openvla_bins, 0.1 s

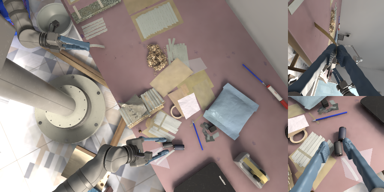R 77 205 914, 78 -2 63, 18 96 -20, 31. L -255 -221 1001, 98 14 11, 14 -18 -97, 1. Camera 1750, 0 -20 -98

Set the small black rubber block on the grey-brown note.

128 129 132 129 134 127 70 136 120 127 128 127 130 0
